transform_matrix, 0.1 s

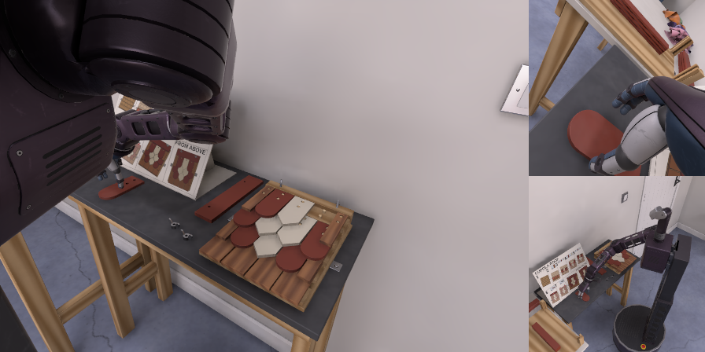R 464 222 40, 0 0 -100, 38 93 0, 63, tips 12 2 105, 20 77 105, 5 77 106, -8 34 56, -18 33 49. Base. Camera -153 -272 475, 86 11 -50, 16 -98 6
matrix: -0.926 0.378 0.004 0.464 0.378 0.926 0.001 0.222 -0.003 0.002 -1.000 0.040; gripper: 0.063; thumb: 0.012 0.002 0.105; index: 0.020 0.077 0.105; middle: 0.005 0.077 0.106; ring: -0.008 0.034 0.056; little: -0.018 0.033 0.049
base: 0.000 0.000 0.000

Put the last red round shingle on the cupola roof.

matrix: -0.926 0.378 0.004 0.463 0.378 0.926 0.000 0.222 -0.003 0.002 -1.000 0.033; gripper: 0.061; thumb: 0.012 0.003 0.105; index: 0.020 0.076 0.105; middle: 0.005 0.076 0.106
